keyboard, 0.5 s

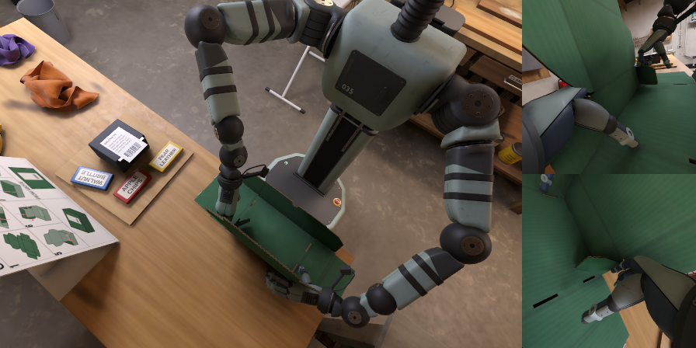R -1 755 248, 9 99 5, -24 7 -97, 60, tips 13 -10 103, 9 87 103, 5 37 62, -9 34 56. L 152 778 84, -41 67 62, 91 36 21, 81, tips 19 12 101, 17 -90 104, 3 -89 105, -11 -90 102. Base. Camera 805, 10 89 44, 99 -11 0

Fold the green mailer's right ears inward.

R> a21 r18 w58 i8 e2 l9 index 0 -2 2 L> d1 x10 index 0 2 0
